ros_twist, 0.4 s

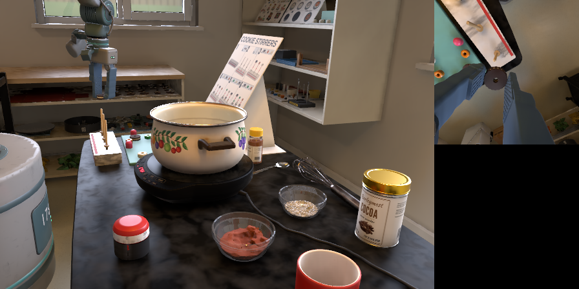R 284 517 164, -6 7 -100, -70 71 9, 34. Base. Camera 284 -710 397, 29 90 -32, 95 -30 2

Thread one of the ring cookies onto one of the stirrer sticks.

twist: {linear: {x: -0.012, y: -0.031, z: -0.038}, angular: {x: 0.00, y: 0.00, z: 0.00}}
gripper: {position: 0.031}
cmd_vel: {linear: {x: 0.000, y: 0.000}, angular: {z: 0.000}}
